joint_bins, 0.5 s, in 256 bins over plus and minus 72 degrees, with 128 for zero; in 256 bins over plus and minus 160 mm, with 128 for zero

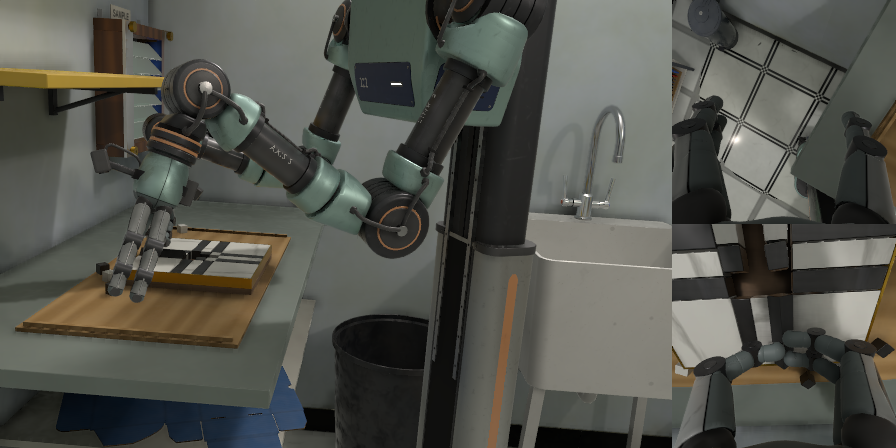R joints 10 10 100 11 -110 -65, 461 -290 63, 0 0 -100, 38 92 0, 0, tips 0 -8 124, 12 7 127, -12 7 127. L joints 16 -7 110 -17 -104 83, 546 243 175, 36 16 -92, 3 -99 -16, 126, tips 0 75 145, 12 -74 147, -12 -74 147. Torso joints 797. Base. Camera 562 973 410, -35 -91 -22, -94 34 6

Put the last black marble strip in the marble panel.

127 127 124 127 132 127 0 128 128 133 128 129 132 128 129 132 128 128 128 128 128 128 255 128 128 128 128 128 128 128 128 128 128 128 128 128
